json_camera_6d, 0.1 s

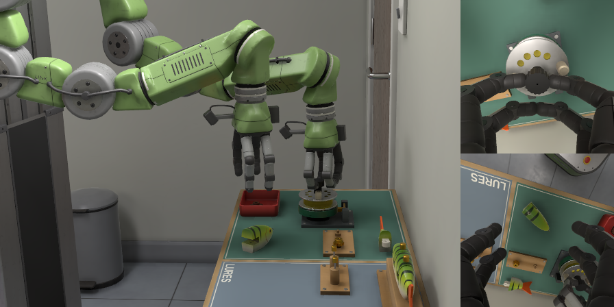R 44 44 1455, 4 96 27, -19 -26 95, 86, tips 19 -51 146, 18 51 146, -18 51 147, -18 -51 147. L 203 72 1592, 10 96 24, 37 -26 89, 20, tips 18 18 131, 18 -19 130, -18 -6 127, -18 6 127. Base. Camera 1359, -4 -96 -27
{"right": {"position": [0.044, 0.044, 1.455], "rotation": [-0.982, 0.086, -0.171, -0.187, -0.256, 0.948], "gripper": 0.086, "thumb": [0.019, -0.051, 0.146], "index": [0.018, 0.051, 0.146], "middle": [-0.018, 0.051, 0.147], "ring": [-0.018, -0.051, 0.147]}, "left": {"position": [0.203, 0.072, 1.592], "rotation": [-0.922, -0.001, 0.388, 0.374, -0.264, 0.889], "gripper": 0.020, "thumb": [0.018, 0.018, 0.131], "index": [0.018, -0.019, 0.130], "middle": [-0.018, -0.006, 0.127], "ring": [-0.018, 0.006, 0.127]}, "base": [0.000, 0.000, 0.000]}

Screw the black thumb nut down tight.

{"right": {"position": [0.044, 0.044, 1.455], "rotation": [-0.982, 0.085, -0.171, -0.187, -0.256, 0.948], "gripper": 0.086, "thumb": [0.019, -0.051, 0.146], "index": [0.018, 0.051, 0.146], "middle": [-0.018, 0.051, 0.147], "ring": [-0.018, -0.051, 0.147]}, "left": {"position": [0.197, 0.074, 1.584], "rotation": [-0.584, -0.130, 0.802, 0.808, -0.189, 0.558], "gripper": 0.006, "thumb": [0.018, 0.007, 0.125], "index": [0.018, -0.002, 0.122], "middle": [-0.018, 0.002, 0.123], "ring": [-0.018, -0.002, 0.123]}, "base": [0.000, 0.000, 0.000]}
